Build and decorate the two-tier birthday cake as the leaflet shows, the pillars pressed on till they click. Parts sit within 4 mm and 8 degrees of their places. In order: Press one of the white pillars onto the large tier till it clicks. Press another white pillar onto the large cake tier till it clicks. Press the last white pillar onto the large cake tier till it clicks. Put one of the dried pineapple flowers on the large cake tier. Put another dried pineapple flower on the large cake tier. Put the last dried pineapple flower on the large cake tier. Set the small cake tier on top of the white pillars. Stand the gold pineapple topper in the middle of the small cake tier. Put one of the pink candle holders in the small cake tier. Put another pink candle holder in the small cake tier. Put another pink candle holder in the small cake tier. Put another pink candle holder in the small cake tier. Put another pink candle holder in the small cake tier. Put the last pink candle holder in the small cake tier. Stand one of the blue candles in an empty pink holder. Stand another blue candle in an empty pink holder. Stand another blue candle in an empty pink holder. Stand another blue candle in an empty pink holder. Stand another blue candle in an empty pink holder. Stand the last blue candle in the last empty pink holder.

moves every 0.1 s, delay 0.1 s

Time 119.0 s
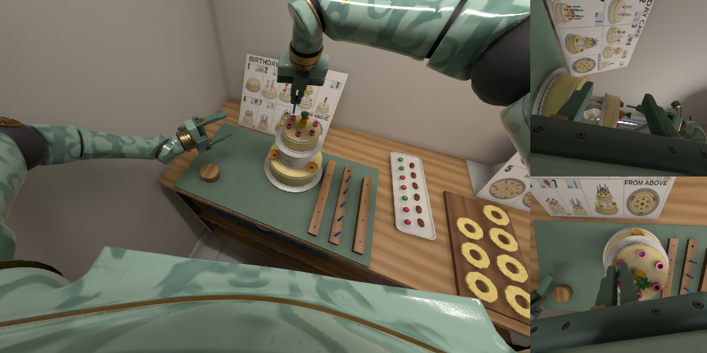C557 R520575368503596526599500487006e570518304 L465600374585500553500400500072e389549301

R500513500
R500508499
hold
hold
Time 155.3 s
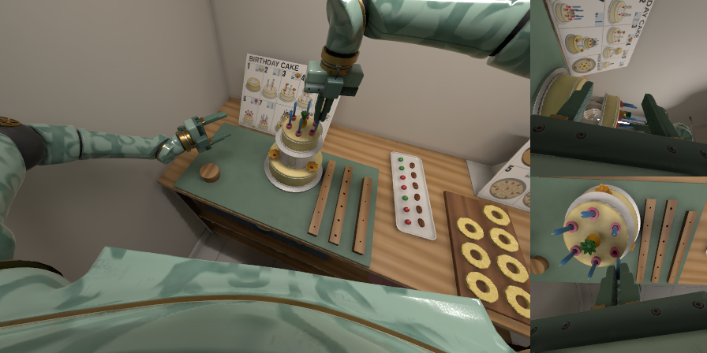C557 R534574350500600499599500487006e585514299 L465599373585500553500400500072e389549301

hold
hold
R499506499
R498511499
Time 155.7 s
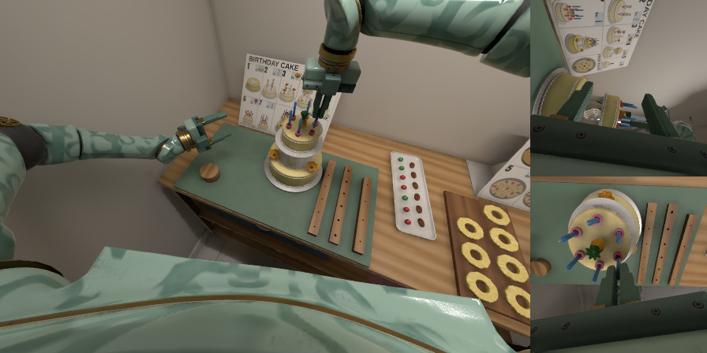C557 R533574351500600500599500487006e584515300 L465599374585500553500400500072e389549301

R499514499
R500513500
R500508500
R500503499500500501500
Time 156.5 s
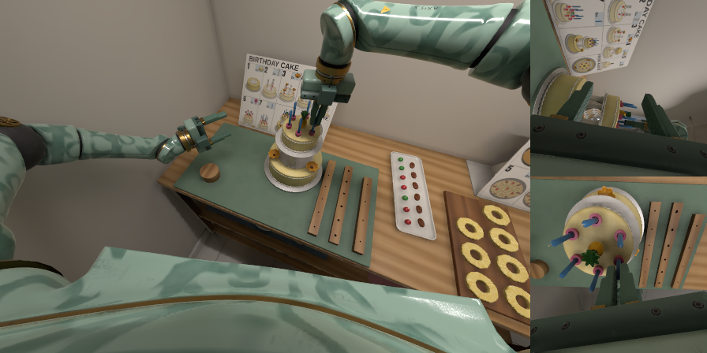C557 R533580351500600500599501487006e584518300 L465599373585500553500400500072e389549301

hold
R500499499
R500497499
R500486499
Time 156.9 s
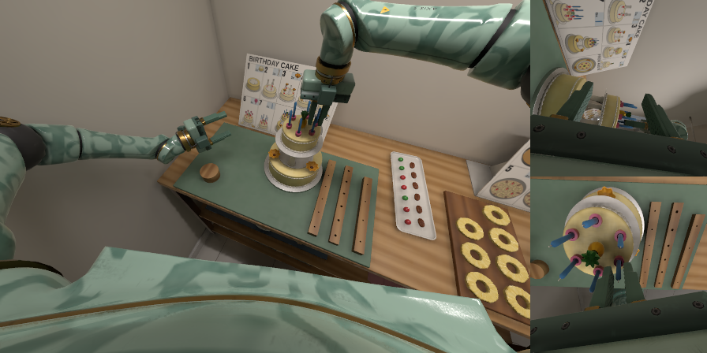C557 R533580351500600500599500487016e584518300 L465599373585500553500400500072e389549301

R502474498
R512468493e512485492
R524471486
R539483478
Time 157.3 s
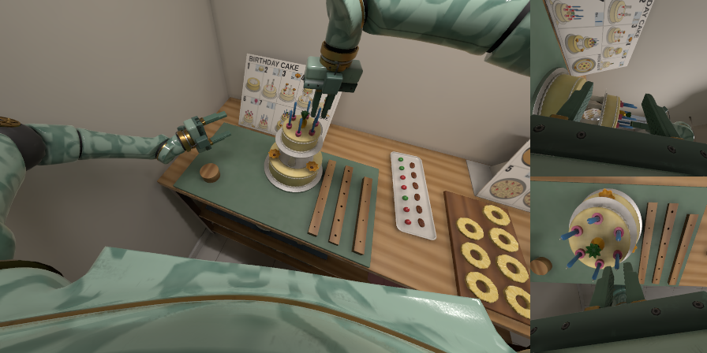C557 R535571350500600500599500487016e586513299 L465599373585500553500400500072e389549301

R547495473500500500540
R552502470499500499540
R550503471499500499540
R542502476499500500538
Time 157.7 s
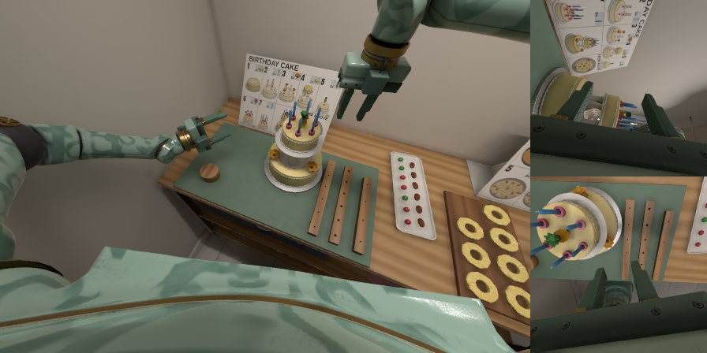C557 R555568339500600501599500487062e607511285 L465599373585500553500400500072e388549301

R532501481
R517500489
R506500496
hold
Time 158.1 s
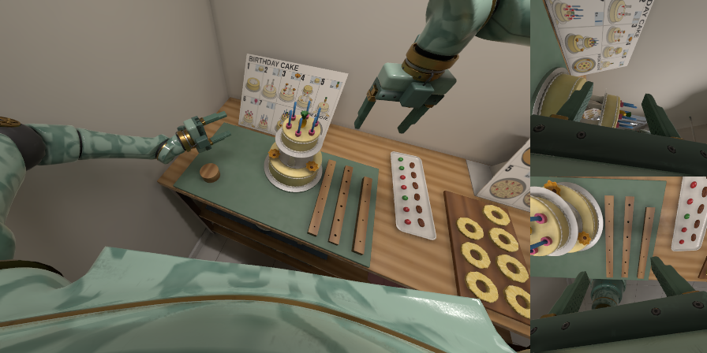C557 R565568332499600500599501487090e614512279 L465599374585500553500400500072e388549301

R500500500500500499500
hold
hold
hold
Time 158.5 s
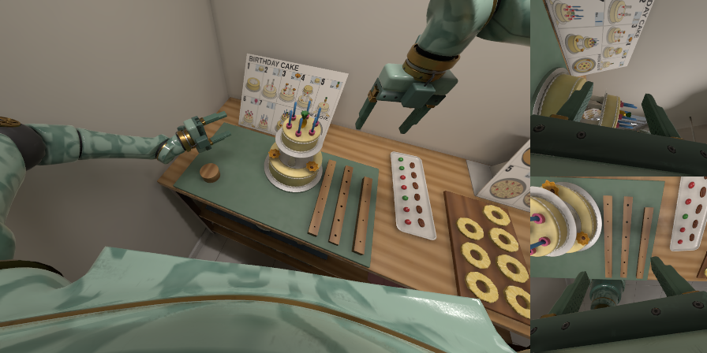C557 R566568332500600500599500487090e614511279 L465599373585500553500400500072e389549301

hold
hold
hold
hold
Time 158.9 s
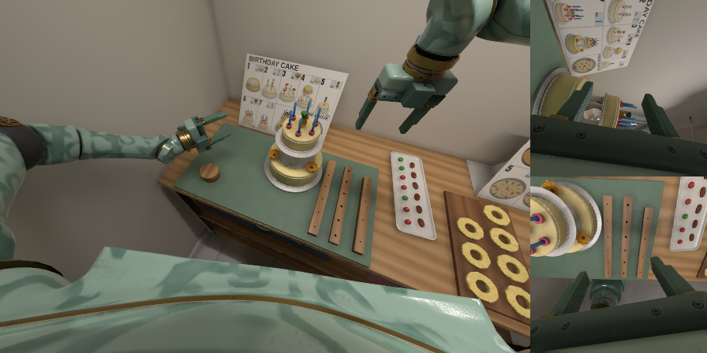C557 R566568332500600500599500487090e614511279 L465599373585500553500400500072e389549301

hold
hold
hold
hold
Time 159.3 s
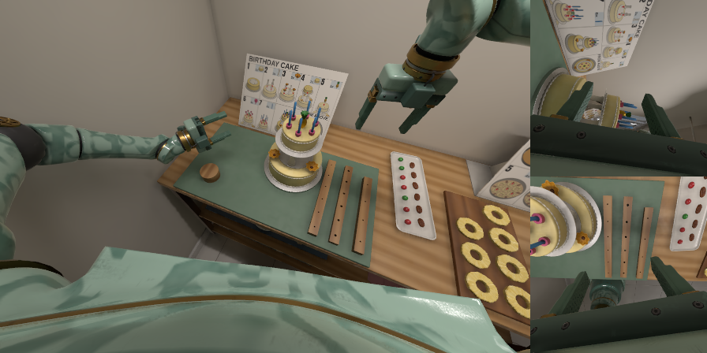C557 R566568332500600500599500487090e614511279 L465599373585500553500400500072e389549301

done
